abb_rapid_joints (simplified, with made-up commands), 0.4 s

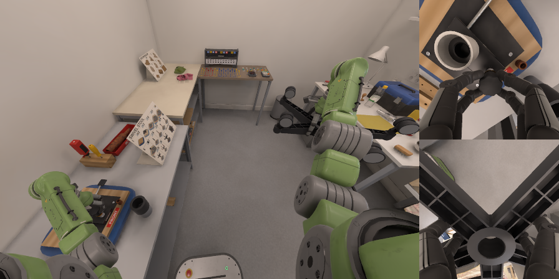R joints 35 66 33 15 119 149 115, 583 -550 1105, 0 0 -100, 86 -51 0, 118, tips 17 -64 145, 18 70 144, -18 45 146, -18 -40 146. L joints 45 -17 84 31 42 -123 120, 384 502 849, -1 1 -100, 54 -84 -1, 22, tips 19 21 146, 18 -17 146, -18 -17 146, -18 22 146. Torso joints 694. Base. Camera 117 -10 1542, 70 -7 -71, -10 -100 0
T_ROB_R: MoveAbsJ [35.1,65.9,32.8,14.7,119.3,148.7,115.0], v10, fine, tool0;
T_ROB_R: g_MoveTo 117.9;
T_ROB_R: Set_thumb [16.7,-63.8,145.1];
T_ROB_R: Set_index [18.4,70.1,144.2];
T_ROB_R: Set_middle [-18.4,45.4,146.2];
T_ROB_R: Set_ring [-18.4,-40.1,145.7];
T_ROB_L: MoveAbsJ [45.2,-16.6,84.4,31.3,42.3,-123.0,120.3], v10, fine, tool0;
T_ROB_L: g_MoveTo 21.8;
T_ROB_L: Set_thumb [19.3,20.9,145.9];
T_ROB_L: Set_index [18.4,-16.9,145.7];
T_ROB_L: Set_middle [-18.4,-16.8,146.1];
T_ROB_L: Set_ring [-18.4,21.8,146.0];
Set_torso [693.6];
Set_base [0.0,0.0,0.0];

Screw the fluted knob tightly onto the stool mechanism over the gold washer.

T_ROB_R: MoveAbsJ [34.9,65.6,34.1,14.0,118.2,149.0,114.6], v20, fine, tool0;
T_ROB_R: g_MoveTo 103.1;
T_ROB_R: Set_thumb [18.8,-2.8,138.1];
T_ROB_R: Set_index [16.4,-8.8,134.2];
T_ROB_R: Set_middle [-19.4,-26.5,104.2];
T_ROB_R: Set_ring [-20.4,27.9,106.7];
T_ROB_L: MoveAbsJ [45.5,-15.6,78.9,38.5,45.2,-127.4,68.3], v80, fine, tool0;
T_ROB_L: g_MoveTo 6.8;
T_ROB_L: Set_thumb [18.3,6.9,140.9];
T_ROB_L: Set_index [18.4,4.1,136.7];
T_ROB_L: Set_middle [-18.4,3.8,137.1];
T_ROB_L: Set_ring [-18.4,0.8,138.0];
